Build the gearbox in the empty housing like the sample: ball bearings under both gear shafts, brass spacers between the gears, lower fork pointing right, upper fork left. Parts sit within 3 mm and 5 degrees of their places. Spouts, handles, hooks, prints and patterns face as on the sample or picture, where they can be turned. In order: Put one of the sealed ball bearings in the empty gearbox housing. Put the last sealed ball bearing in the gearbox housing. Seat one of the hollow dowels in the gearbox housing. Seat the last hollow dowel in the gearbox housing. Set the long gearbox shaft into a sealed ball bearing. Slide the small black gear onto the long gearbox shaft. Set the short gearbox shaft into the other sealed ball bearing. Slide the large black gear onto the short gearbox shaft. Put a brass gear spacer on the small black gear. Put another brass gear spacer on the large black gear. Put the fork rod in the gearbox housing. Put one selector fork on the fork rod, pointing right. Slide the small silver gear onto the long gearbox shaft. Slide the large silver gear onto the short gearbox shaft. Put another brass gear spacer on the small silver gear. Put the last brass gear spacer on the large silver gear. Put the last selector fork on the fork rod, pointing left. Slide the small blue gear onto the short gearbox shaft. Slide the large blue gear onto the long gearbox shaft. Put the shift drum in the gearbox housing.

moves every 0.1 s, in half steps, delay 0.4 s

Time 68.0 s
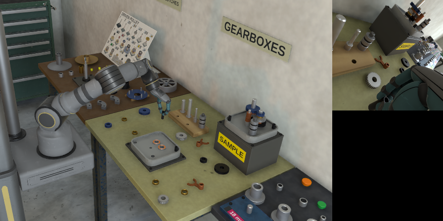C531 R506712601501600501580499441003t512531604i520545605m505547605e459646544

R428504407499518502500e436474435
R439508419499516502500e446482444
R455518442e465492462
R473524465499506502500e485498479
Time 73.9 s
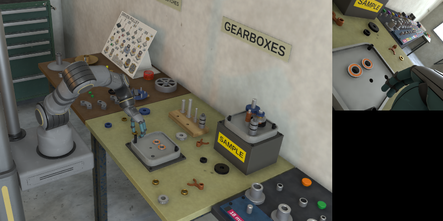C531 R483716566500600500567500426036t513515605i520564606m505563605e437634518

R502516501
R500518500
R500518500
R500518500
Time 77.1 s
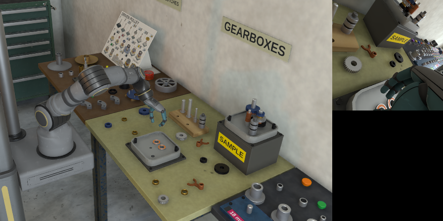C531 R504711585499600500588500453028t513519604i520560605m505560605e448639525

R582468594502456499500e540546562
R582468594502456499500
R581468591501456498500
R575474585501460498500
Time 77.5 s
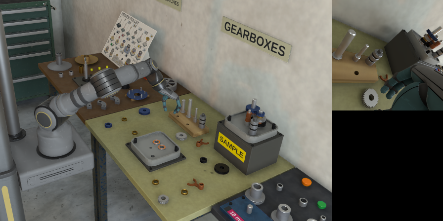C531 R518706602500600499598500479028t513519605i520560605m505560605e456645534

R565480574501464498500
R546498554501474498500
R530512532501484498500
R514514515502492499500
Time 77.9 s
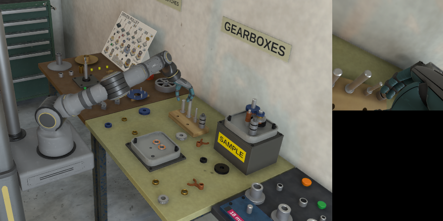C531 R532700618499600500600501506028t513519605i520560605m505560605e463653546

R507508506
hold
hold
hold
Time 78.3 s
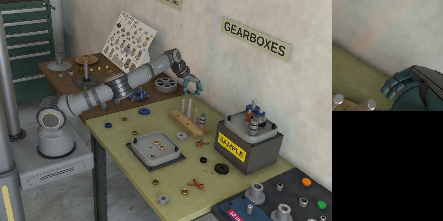C531 R539700627499600499598501520028t513519605i520560605m505560605e464660559

hold
hold
R499498498
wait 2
R501498498
hold
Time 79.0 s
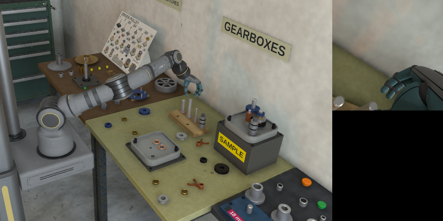C531 R540701628500600500598500521028t513519605i520560605m505560605e465661559

hold
R500514500
R498526499
R498536499
R500534500e507516492
R500528500
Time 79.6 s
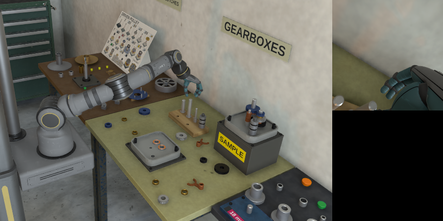C531 R540700628500600500598500521028t513519605i520560605m505560605e465661559

R500522500
R501516498
R501512498
hold
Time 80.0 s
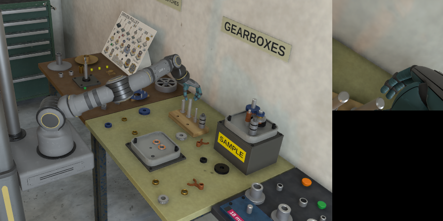C531 R540706628500600500598500521028t513519605i520560605m505560605e465662558

hold
hold
Rt500504500i500497500m500498500
Rt500506500i500495500m500496500
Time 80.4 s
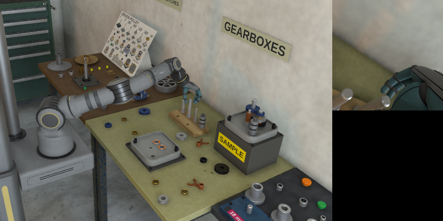C531 R540709628500600500598500521028t513519605i520560605m505560605e466664557

Rt500506500i500495500m500495500
Rt500505500i500495500m500495500
Rt500505500i500495500m500495500
Rt500505500i500495500m500495500
Rt500505500i500495500m500495500
Rt500500499i500499500m500495500
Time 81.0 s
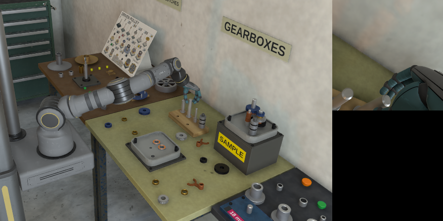C531 R540709628500600500598500521020t513523605i520556605m505557605e466664557

Rt500503499i500498499m500499500
Rt501509498i499496499m500499499
Rt501514496i499494498m500497498
Rt501511497i499495499m500497498
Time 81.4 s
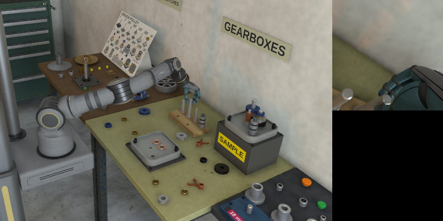C531 R540709628500600500598500521012t513527605i520551606m505551605e466664557

R500498500i499494498
R500486500m500496498
R499470498t501510497
R493450488t501511497
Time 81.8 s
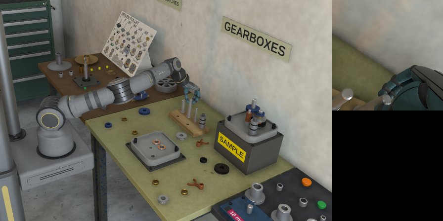C531 R540709628500600500598500521010t513528605i520551606m505550605e466664557

R485440474m500495498
R468444446t501512496i499493498e491454433
R450458422t502513496e484448399
R438476400e475446375
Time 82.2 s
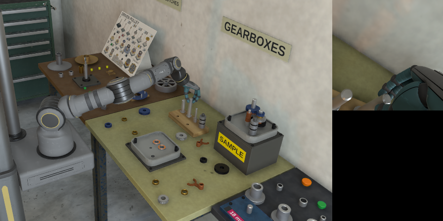C531 R540708628500600500598500521010t513528605i520551606m505551605e466663558

R430486391e461448373
R429492391e451454379
R429494391e440462386
R429494391e432468392
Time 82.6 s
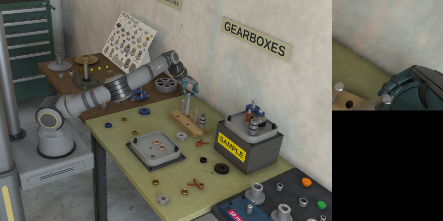C531 R535699620500600501598500521010t513528605i521551606m506551605e464656548

R429496391e424476398
R430494391e419484402
R432496394i498492497e417496408
R439498404e420506417
